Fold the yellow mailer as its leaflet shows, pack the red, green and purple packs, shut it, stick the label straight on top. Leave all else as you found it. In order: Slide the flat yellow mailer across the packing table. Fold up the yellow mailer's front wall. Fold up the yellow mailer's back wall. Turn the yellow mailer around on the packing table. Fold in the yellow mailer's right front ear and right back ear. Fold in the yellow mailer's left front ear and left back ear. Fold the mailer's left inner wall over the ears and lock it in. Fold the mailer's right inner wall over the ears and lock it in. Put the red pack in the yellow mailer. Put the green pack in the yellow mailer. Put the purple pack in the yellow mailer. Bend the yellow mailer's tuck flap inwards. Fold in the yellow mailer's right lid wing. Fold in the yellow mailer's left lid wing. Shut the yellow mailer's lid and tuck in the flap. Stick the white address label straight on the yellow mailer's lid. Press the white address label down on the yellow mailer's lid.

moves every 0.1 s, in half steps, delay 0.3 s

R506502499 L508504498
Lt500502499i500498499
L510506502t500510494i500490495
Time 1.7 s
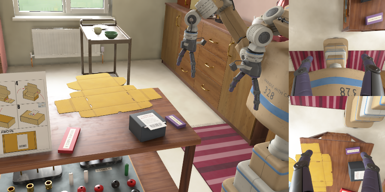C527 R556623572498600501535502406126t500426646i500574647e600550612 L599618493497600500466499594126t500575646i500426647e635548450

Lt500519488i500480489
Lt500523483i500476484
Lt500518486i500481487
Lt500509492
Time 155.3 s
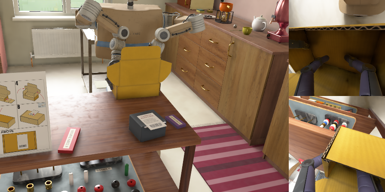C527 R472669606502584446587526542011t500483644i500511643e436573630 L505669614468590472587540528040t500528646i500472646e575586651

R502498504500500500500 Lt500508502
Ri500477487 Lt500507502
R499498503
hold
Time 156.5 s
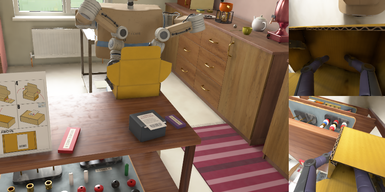C527 R471669606503584446588524542004t500487643i500507643e435572630 L505669614468590472587540528039t500527646i500472646e575585651

Rt500510496i500489495
Rt500499500i500499500 Lt500509501
Rt500498500i500502500
Rt500496500i500504500
Rt500493500i500510501 Lt500509502
Rt500491502i500513503
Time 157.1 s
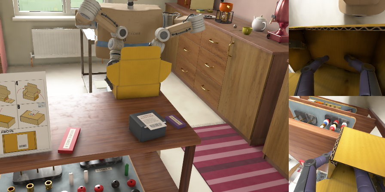C527 R471669606503584446588524542006t500486644i500508643e435572630 L505669614468590472587540528038t500527646i500472646e575586651

Rt500496502i500510503
hold
R499486498507506496500t500500501
R499464494517514494500 Lt500510502
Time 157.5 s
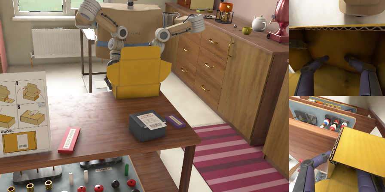C527 R470669606503584446587524542018t500480644i500515644e435572630 L505669614468590472587540528039t500527645i500472646e575586651

R501448493525516492500 Lt500510503
R500444496531516491500i500501500
R500448496531516491500
R498452496530514489500
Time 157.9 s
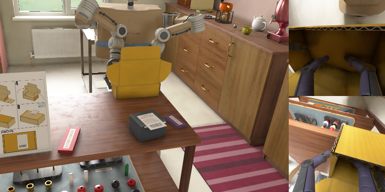C527 R470667606502586449589522540029t500477646i500522646e431570630 L505669614467590472587540528039t500527645i500472646e575586651

R493458495530508484500e445490502
R483470493531500482500
R475486490525496483500
R473500491515498490500 Lt500510502
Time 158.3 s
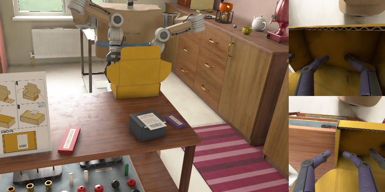C527 R470656605504595469595507532030t500476646i500523646e420565630 L505669614468590472587540528039t500527646i500472646e575586651

R481506494506498495500
hold
R499500503500500500500
hold
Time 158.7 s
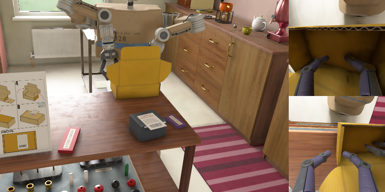C527 R467653603514598486594491532030t500476646i500523646e408566630 L505669614468590472587540528039t500527646i500472646e575586651

hold
R501500502 Lt500511502
R498506501
R498512501
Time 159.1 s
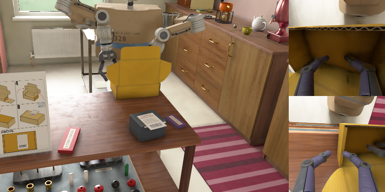C527 R465653603515598487594490532030t500476646i500523646e406567630 L505669614468590472587540528039t500527646i500472646e575586651

R499514503
R499514503
R498518501
R496520502i500501503
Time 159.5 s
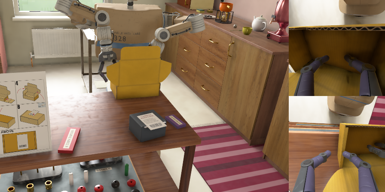C527 R465655603515598487594489532030t500476646i500523646e406568629 L505669614468590472587540528039t500528646i500472646e575586651

R496520502i500502503
Ri500502504
hold
Ri500503505
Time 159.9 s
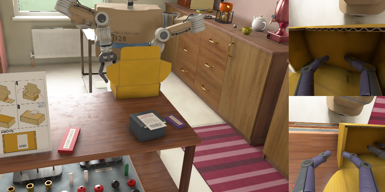C527 R466656603517598487594488532029t500476646i500522644e406569629 L505669614467590471587540528039t500527646i500472646e575586650

Ri500504505
hold
Ri500505505 Lt500511501
hold
R496520500
R496524500i500506505 Lt500511502
R496526502
R495528503
Ri500507506 Lt500511503
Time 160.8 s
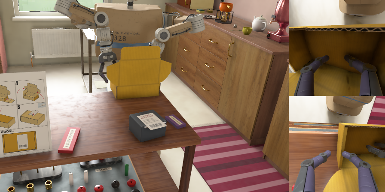C527 R466656603518598487594487532029t500476646i500522645e405569629 L505669614467590471587540528039t500528645i500472646e575586650

Ri500508506
R495530503
Ri500509506
Ri500510506 Lt500511503
hold
Ri500511507
Lt500511502
Ri500512507
R495520503 L499502498496498500500
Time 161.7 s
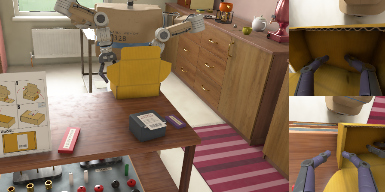C527 R466656603518597487594487532028t500476646i500521646e405570629 L505669614467590471587540528039t500527646i500472646e575586650

R495504503i500513506 L500490491489494497500
R496484502i500513506 L497486477481490494500
R496468505 L491492464473488491500t500506501
R484452499i500505501 L485496458471488492500t500501500
R461444493i500493496 L487498457474488493500t500497500
R460456492i500490495 L493500456479490495500t500495499
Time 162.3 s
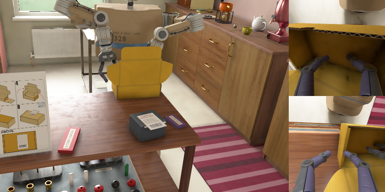C527 R466655602517598487594487532033t500476646i500526649e405568629 L505668612470589467587540528045t500534647i500472646e573585650

L501500459t500493499
R497494499 L513500460
Ri500499499 L521500458498500501500t500497499e509508500
R502498504 L524500454e507504501
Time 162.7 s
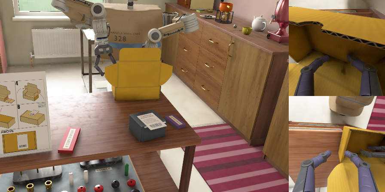C527 R460645601516598487594489532034t500476646i500527649e401564633 L503668601479583448587540528046t500534647i500472646e565586648

L523496452
L522496455
L520498460
L517498471
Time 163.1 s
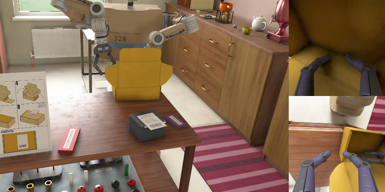C527 R459644601515598487594490532030t500476646i500523647e400563633 L505668593479582446587541528041t500529646i500472646e566587648

L512494485
L509478509505502502500
L507456535511506503500
L508440550516508505500
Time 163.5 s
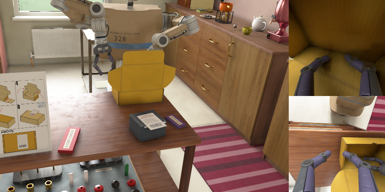C527 R459645601515598487594490532030t500476646i500523647e400563633 L510668583479582446587541528041t500529646i500472646e567588648

L515434555519508506500
L524430555522510507500e539452527
L531428556524510508500
L527442544521508505500
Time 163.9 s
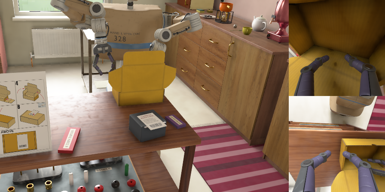C527 R459645601515598487594490532030t500476646i500523647e400563633 L511663586476584451587541528041t500529646i500472646e571583650

L515470524
L504492507
hold
Rt500499500 Lt500501500i500498500
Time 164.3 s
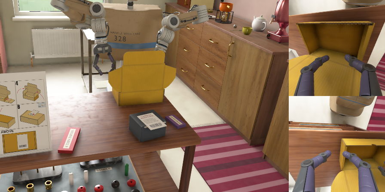C527 R459645601515598487594490532030t500476646i500523647e400563633 L516648598469589466587541528041t500529646i500472646e580574656

R497496508500498500500t500487500i500512500 L505496511496516493500t500513500i500487500
R491494514501496502500t500476500i500524500 L516494523491542482500t500520500i500480500
R485492519502494504500t500467500i500534500 L524490533486560473500
R484490522502494504500t500464499i500538499 L525490536485564472500
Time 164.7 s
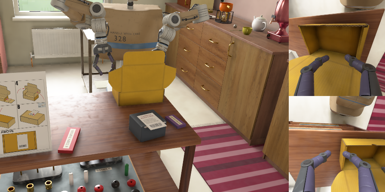C527 R459645601515598487594490532030t500476646i500523647e400563633 L517647599469590468587540528041t500529646i500471646e580573656

R486492521502494504500t500472498i500532497 L525490536486564473500
R485492519502494504500t500483497 L525492536489562474500e506472520
R486492521502492504500t500492498e496490509 L526490534490560476500
R486492521502492504500 L527490535491560478500
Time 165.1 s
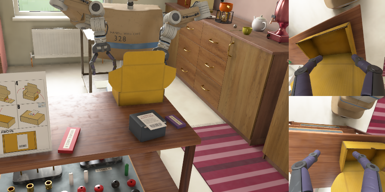C527 R457644604514598489593491535100t500440647i500557648e398562634 L521646604472592471596527492079t500548646i500453647e582569659

R486492521502494504500i500501500 L527490535491560478500
R486492521503494505500 L525490536491564478500
R486492521502494504500 L525490535493564479500
R484492522502494504500 L525490536493566477500
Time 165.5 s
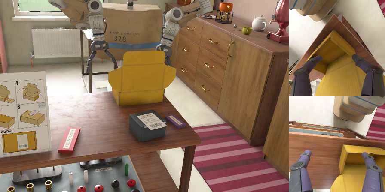C527 R454642608512599490591493540126t500423644i500576645e396561636 L526644611476594475586508450080t500549646i500452646e584564664

R483492520502494504500 L526490534493566479500e501476520
R485492519504494503500 L527490535496566479500
R486492521504494503500 L525490536497566481500
R486492521503494505500 L525490536497566481500
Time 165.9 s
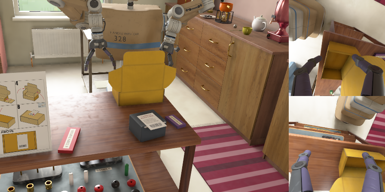C527 R451641611510599492590494543126t500422644i500577645e394559637 L532643618480596479555493417080t500549646i500452646e586560668

R486492521503492505500 L527490535499568480500
R486492521502492504500 L527490535500566482500
R484492522502494504500 L525490536499568485500
R484492522502494504500 L525490536499568485500e502482521
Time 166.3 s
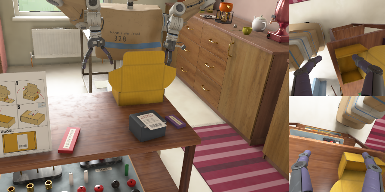C527 R448640615508599494588495547126t500422644i500577645e392558639 L537642624484597483516486402080t500549646i500452646e587555673

R486492521502494504500 L527490535500566487500e500480522
R485492519502494504500 L525490536501566488500
R485492519502494504500 L527490535501566488500e513498516
R486492521502494504500 L528490537503566487500e515504512
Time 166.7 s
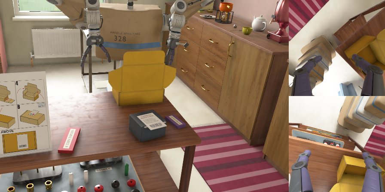C527 R445639619506600496586497551126t500422644i500577645e390557640 L542640632489599489467486407080t500549646i500452646e589552677

R486492521505494504500 L525490536503566489500e512500514
R486492521505494504500e497486513 L525490536504568491500e515502512
R486492521502492504500e498482517 L525490536506570490500e515506508
R484492522502492504500e496484518 L528490537506572490500e510502511
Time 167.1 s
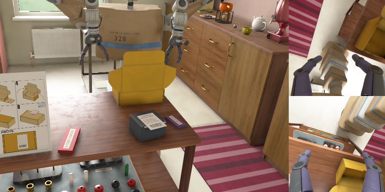C527 R442638622504600497584499555126t500422644i500577645e388556642 L548638639493600493427490432080t500549646i500452646e591551682

R488494515e497490511 L521494527505554493500e503496510
Re502496504 L510496515503526496500
L500498504502506499500
hold
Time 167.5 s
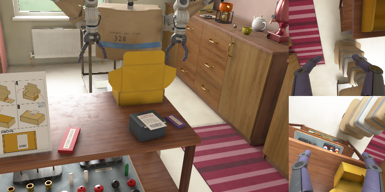C527 R438637627501600500580500559126t500422644i500577645e387553646 L555637647499600498402498480080t500549646i500452646e594551685

hold
hold
hold
hold
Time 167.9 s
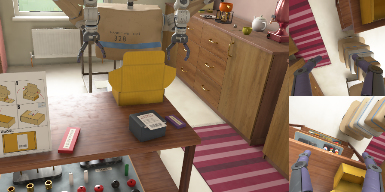C527 R437636627500600500580500560126t500422644i500577645e387553646 L556636648500600500400500492080t500549646i500452646e594550686

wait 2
B501496500
B503489499
R496498502 B505482498
R494498501500500500500 L493496499 B508475498
B510468498
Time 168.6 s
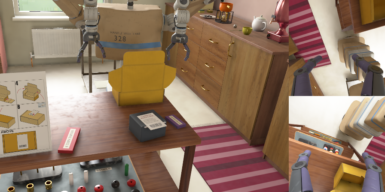C527 R437636627500600500580500560126t500422644i500577645e386553646 L555636648500600500400500492080t500549646i500452646e594550686

B511461497
B513454497
B515448496
B516443496
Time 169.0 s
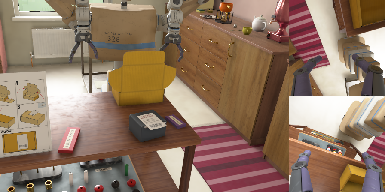C527 R428636623500600500580500559126t500422644i500577645e377553642 L546636643500600500400500492080t500549646i500452646e585550680

B517439495
B519436495
B520431495
B520429495
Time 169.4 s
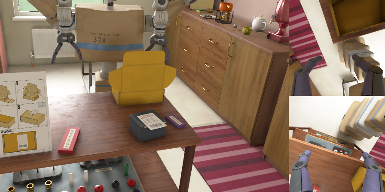C527 R404636613500600500581500558126t500422644i500577645e357553634 L523636632500600500400500493080t500549646i500452646e565550670

B521427495
B521426494
B521427494
B521427494
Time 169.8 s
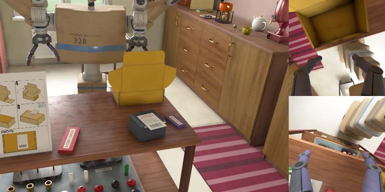C527 R377636602500600500582500557126t500422644i500577645e330553623 L495636618500600500400500495080t500549646i500452646e539550657

B521428495
B520431495
B518435495
B518436495
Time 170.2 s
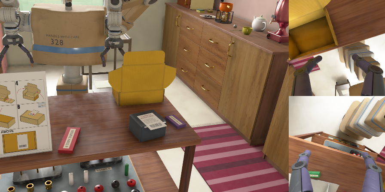C527 R346636589500600500583500556126t500422644i500577645e300553612 L465636604500600500400500497080t500549646i500452646e509550642

B517442496
B515448496
B513453497
B512458497
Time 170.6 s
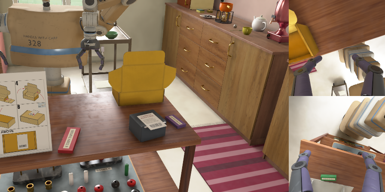C527 R322636580500600500584500555126t500422644i500577645e273553602 L441636594500600500400500498080t500549646i500452646e482550629

B510465497
B508472498
B506480499
B504486499
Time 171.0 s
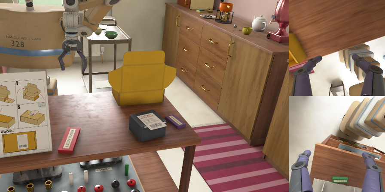C527 R300636572500600500584500554126t500422644i500577645e253553595 L420636584500600500400500499080t500549646i500452646e463550620

hold
hold
hold
hold
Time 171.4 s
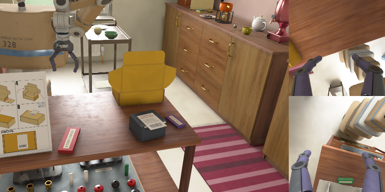C527 R292636569500600500584500554126t500422644i500577645e244553592 L412636581500600500400500499080t500549646i500452646e454550616

hold
R529510474494500496500 L514510457491500500500
R559524449490500494500 L528524411482500500500
R578532433487500493500 L538532386477500498500
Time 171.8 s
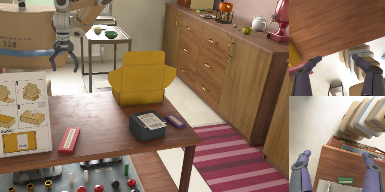C527 R293636570500600500584500554126t500422644i500577645e244553592 L412636581500600500400500499080t500549646i500452646e454550616

R578530433486500491500 L539530388475500499500e505540461
R577528436486500489500 L538528390473500500500e508544462
R577530436484500490500 L537530389472500499500e508552460
R576530434484500490500 L536530387472500499500e506554459
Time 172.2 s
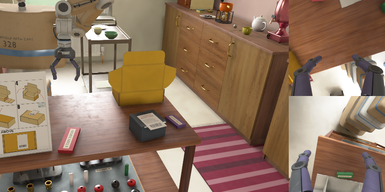C527 R304641559503600494584500554126t500422644i500577645e252555585 L418641563500599489400500499080t500549646i500452646e453554611

R578530433484500490500 L537532384472500499500
R576530434486500489500 L538530386473500500500
R576532434486500489500 L538532386472500499500
R573528436486500489500 L536528391474500498500
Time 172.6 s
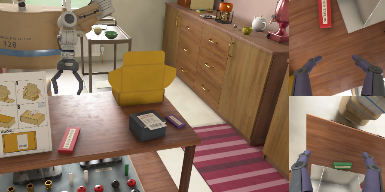C527 R320648545509598485584500554126t500422644i500577645e265560578 L425648539500596472400500499080t500549646i500452646e455564603

R568526440484500490500 L531526399477500498500e486558464
R562524446486500491500e560534489 L528524407478500500500
R558522450487500493500 L526524415479500499500
R553518455487500493500 L525518422479500499500
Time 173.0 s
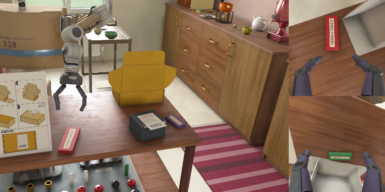C527 R334654532515596477584500554126t500422644i500577645e277567573 L432654519500591459400500499080t500549646i500452646e453573596

R545518461490498494500 L521516431481500498500
R526510476493500495500 L512508458
R510502493496500497500
hold
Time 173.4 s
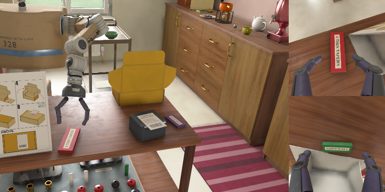C527 R348659520520593469584500554126t500422644i500577645e289574571 L438659498500584446400499499080t500549646i500452646e449583590

R497496504
hold
hold
R495498503
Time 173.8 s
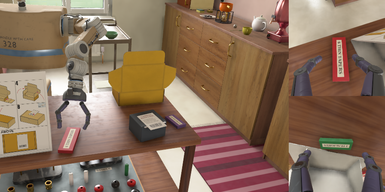C527 R350660518521592467584500554126t500422644i500577645e292576571 L439660494501582443400500499080t500549646i500452646e447586588

L496496502
R495498503
hold
L497498504
hold
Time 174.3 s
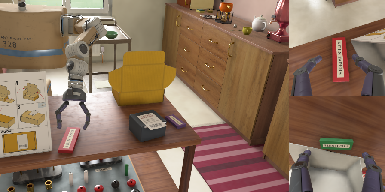C527 R350660518521592467584500554126t500422644i500577645e292576571 L439660494501582443400500499080t500549646i500452646e447586588

R498504496t500505503i500498501 L493504499t500497500i500503500
R499522489t500509504i500493503 L485520492t500493500i500509500
R500538487t500504502i500499501 L480534488t500498500i500502500
R500540491t500504501i500493502 L486538494t500495500i500506500
R499536498t500497499i500501500 L493536499t500501500i500498500
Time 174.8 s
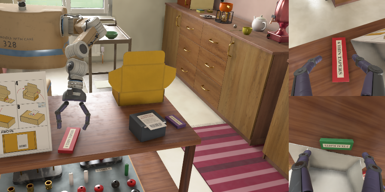C527 R350660518521592467584500554126t500423644i500577645e292577570 L439661494501582443400500499080t500549646i500452646e447587587

R499534503 L497534504
R497526504 L497528504
R497514504
Lt500501500
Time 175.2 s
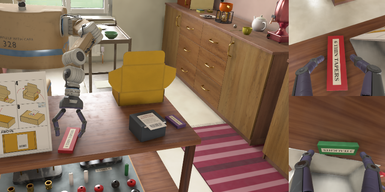C527 R350668515521592467584500554125t500430648i500571647e294583569 L436668492501582443400500499069t500543646i500458646e443592585

hold
hold
hold
Li500499500
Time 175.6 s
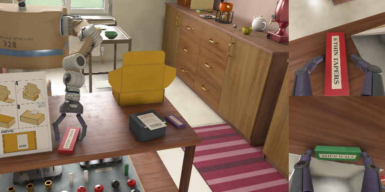C527 R350673515521592467584500554126t500426647i500574647e294585568 L436673492501582443400500499073t500545646i500455646e443595584

L498496505
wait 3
Rt500505500i500495500 Lt500495500i500505500
hold
Ri500496500 Lt500495500i500505500
Rt500503499i500496499 Lt500495500i500505500
